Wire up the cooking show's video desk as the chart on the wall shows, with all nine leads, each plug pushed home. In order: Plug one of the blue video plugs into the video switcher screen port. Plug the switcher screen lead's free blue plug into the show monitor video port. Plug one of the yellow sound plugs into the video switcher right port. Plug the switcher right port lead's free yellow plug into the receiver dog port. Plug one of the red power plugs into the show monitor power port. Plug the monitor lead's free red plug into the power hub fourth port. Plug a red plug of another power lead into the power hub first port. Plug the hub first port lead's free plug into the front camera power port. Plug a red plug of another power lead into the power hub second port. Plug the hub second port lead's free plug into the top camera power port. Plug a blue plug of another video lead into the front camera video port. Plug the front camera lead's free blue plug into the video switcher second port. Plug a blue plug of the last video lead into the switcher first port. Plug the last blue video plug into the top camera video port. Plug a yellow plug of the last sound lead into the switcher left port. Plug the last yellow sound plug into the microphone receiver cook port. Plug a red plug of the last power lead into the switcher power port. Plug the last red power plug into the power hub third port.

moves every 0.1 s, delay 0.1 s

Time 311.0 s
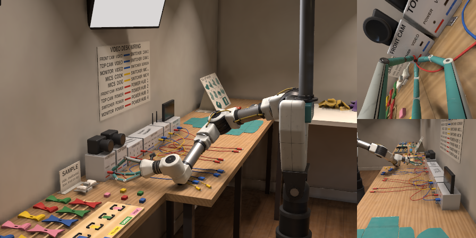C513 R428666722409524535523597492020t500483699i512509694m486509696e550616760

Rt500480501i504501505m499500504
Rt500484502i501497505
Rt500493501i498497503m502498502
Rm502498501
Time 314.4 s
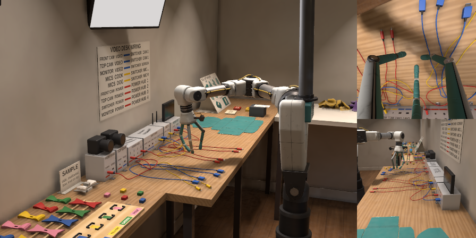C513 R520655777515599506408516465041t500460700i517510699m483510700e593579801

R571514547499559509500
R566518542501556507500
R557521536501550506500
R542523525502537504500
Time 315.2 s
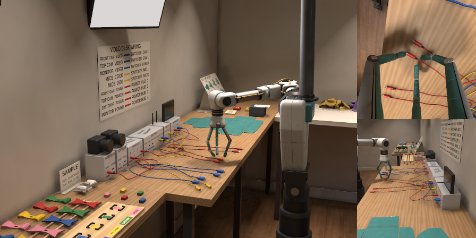C513 R551668797502600498416503554041t500460700i517510699m483510700e640585807

hold
hold
R499503499
R498506500500501499500
R498508500
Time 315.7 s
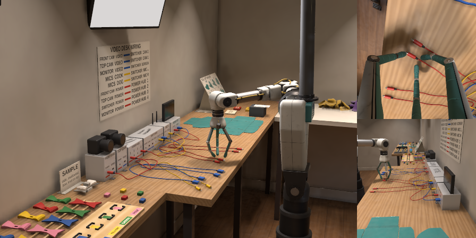C513 R551668798502600498416502554041t500460700i517510699m483510700e641585807

R499508500
R501506499
R502504498
R502502498
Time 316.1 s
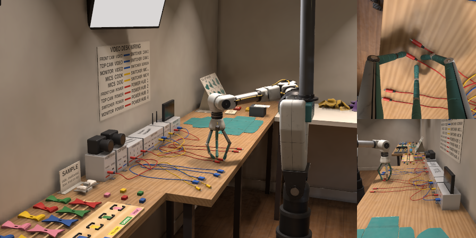C513 R550671798503600498416503555041t500460700i517510699m483510700e639586807

R502502498
hold
hold
Rt500501500
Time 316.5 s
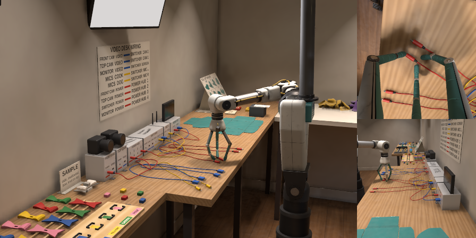C513 R551672798503600498416503555041t500459699i517510699m483510700e640586807

hold
Rt500502500
hold
Ri496497501m504497501
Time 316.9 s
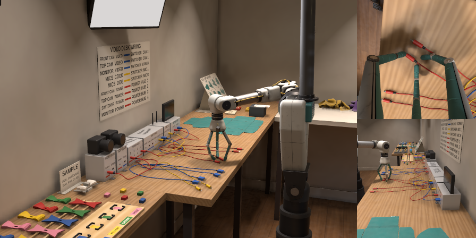C513 R551672798503600498416503555041t500460699i517510699m483510700e640586807

hold
Ri496497501m505497501
Ri494497500m506497499
Ri494497499m507496499
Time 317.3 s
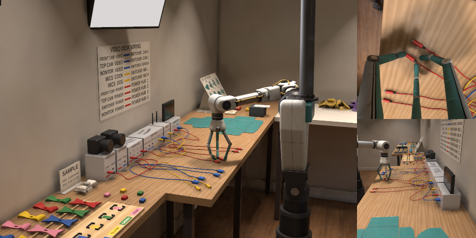C513 R551672798503600498416503555034t500460699i513508700m487507701e640586807

Ri494496499m506497499
hold
Ri498499500
hold
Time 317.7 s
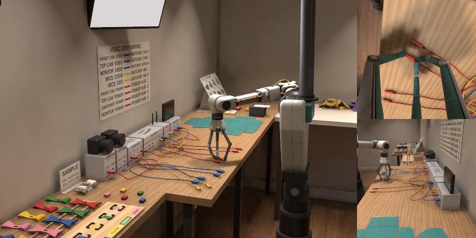C513 R551672798503600498416503555023t500460699i506503699m494504700e640586807

Rt500499500
hold
Rt500498501
hold
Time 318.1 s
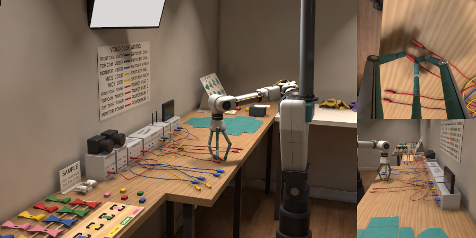C513 R551672798503600498416503555023t500460699i506503700m494504700e640586807

Rt500499500
Rt500500499
R500499499499500498500t500502499
R498499500494499490500t500502499
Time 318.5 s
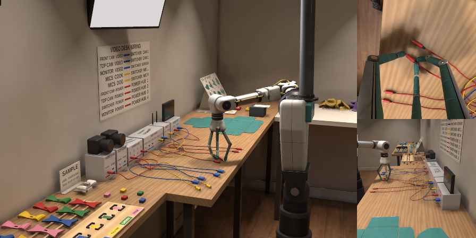C513 R551672798503600498416503555024t500459700i506503700m494504700e640586807

R496499502488499481500t500501500
R494499502482498471500e430501502
R494500501478498466500
R496500500477499465500
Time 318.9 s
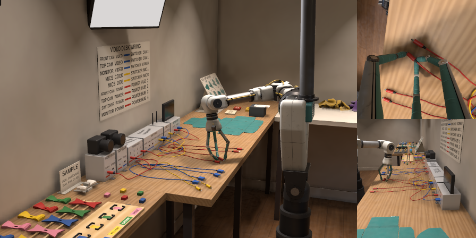C513 R551673798519597488418523553023t500460699i506503700m494503700e628587808

R497500499480499468500
R499499498486500478500m501499500
hold
hold
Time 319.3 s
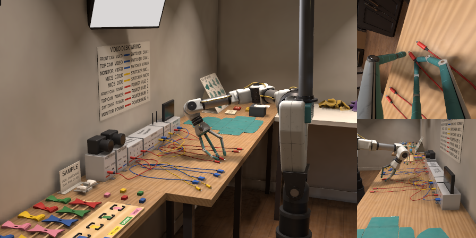C513 R552672797552579468433561542023t500460699i506504700m494503700e602589805

hold
hold
Rt500502500
Rt500504502
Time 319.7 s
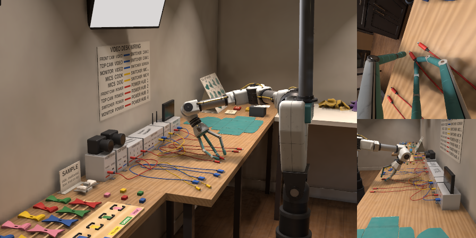C513 R552672797555576466435565541023t500460699i506504700m495503700e600590804

Rt500504502
Rt500506501
Rt500508500
Rt500508500
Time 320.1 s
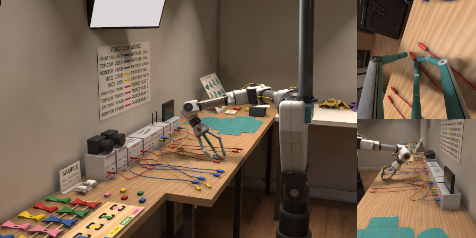C513 R552672797555576466435564541019t500465701i506504700m495503700e600590804

Rt500508500
Rt500508500
Rt500508499
Rt500509499
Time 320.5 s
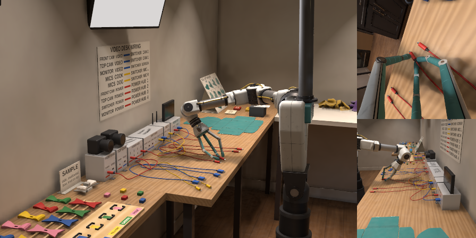C513 R552672797555576466435564541012t500477701i506504700m495503700e600590804

Rt500509499i499499500
Rt500509498i499498499m500500499
Rt500510498i498496499
Ri497494498
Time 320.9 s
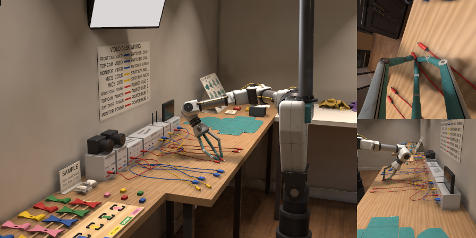C513 R552672797555576466435564541007t500485700i506505700m494503700e600590804

Rt500508498i496492497
Ri496489496m502499499
R500492498501498501500i495488496m503498499e499495499
R499482498501496501500e498485499
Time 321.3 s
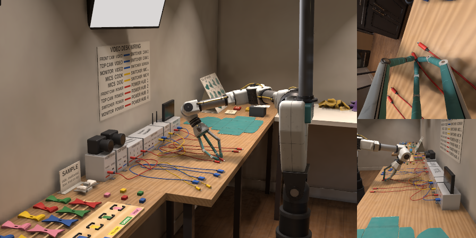C513 R552672797555576466435564541007t500487700i507506700m494504699e600590804

R492469494502484504500e493473498
R482459490503468508500e482456494
R471458485503453511500e475450490
R465463483503444511500e473456488
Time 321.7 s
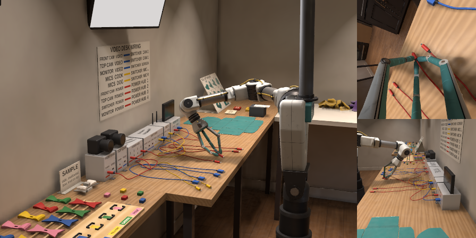C513 R550665796556579475427561531006t500487700i507505700m495503699e598582804

R462473481501441508500e470469485
R458480481500439506500e468474483
R454486481499439503500e468479482
R452490480500439501500e469485482
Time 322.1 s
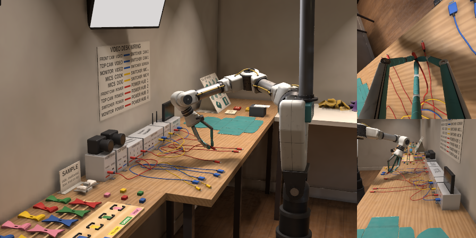C513 R537655794551585512417552481006t500487700i507505700m494503699e589569799

R450493479501439499500e471491483
R448495479503439498500e474494484
R447497479505439497500e478496486
R447500480507439497500e483502490
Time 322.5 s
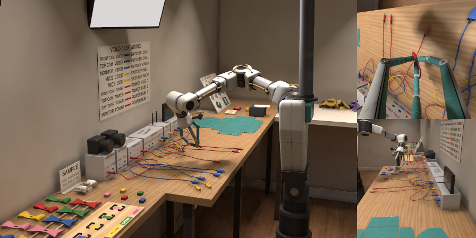C513 R520653790532585542448552432006t500487700i507505700m494503699e579565793

R446501481510439498500e490506495
R446503482512439500500
R447506485514440502500
R447507487515440505500
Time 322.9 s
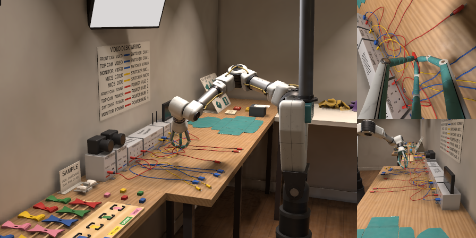C513 R500653785498580560502560420006t500487700i507505700m494503699e574566790

R448511490517441509500e528538523
R448515493517442513500e541556530
R450521498517446517500e546565529
R453526503516452521500e543558522
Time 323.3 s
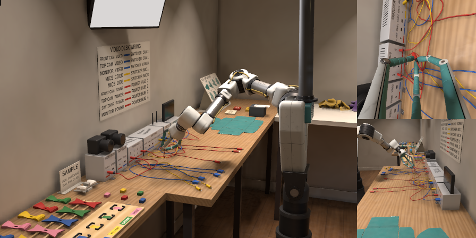C513 R479656781452567557542574448006t500487700i508504700m495503699e579574795

R463530505514463519500e533548514
R474530504510475515500e519538506
R485524503505486509500
hold
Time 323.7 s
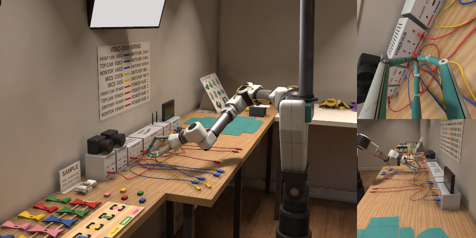C513 R463663781419547537542589481006t500487700i508504700m495503699e589591800

hold
hold
R501499499500500501500
hold
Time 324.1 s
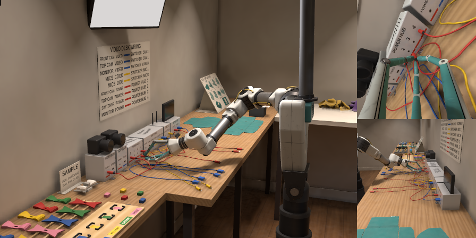C513 R461666781416543533540590484006t500487700i508504700m495503699e590594800

hold
hold
R495498501502496503500
R490498502503493506500
